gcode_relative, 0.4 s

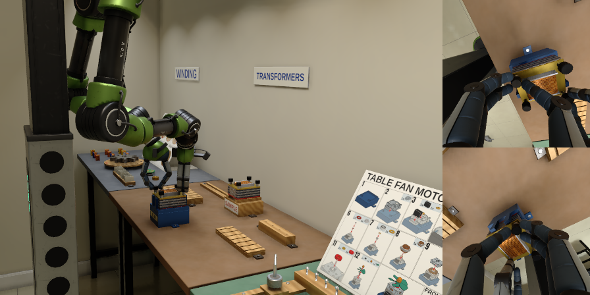R 304 -30 950, -5 1 -100, -44 -90 1, 14, tips 0 -17 146, 12 14 147, -12 13 147. L 224 32 949, -4 -4 -100, 91 -41 -2, 13, tips 0 17 146, 12 -14 147, -12 -12 147. Base. Camera -216 -1375 1340, 43 88 -17, 90 -44 2

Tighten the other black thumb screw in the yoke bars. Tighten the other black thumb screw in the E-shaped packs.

T1 G91 G1 X-1.5 Y0.5 Z-0.3 A0.0 B-0.1 C45.2 S17.1
T1 M100 (index) 0.0 1.0 0.0
T1 M100 (middle) 0.0 1.1 -0.1
T2 G91 G1 X0.6 Y1.7 Z0.0 A-0.1 B-0.1 C45.2 S16.6
T2 M100 (middle) 0.0 -1.6 0.0
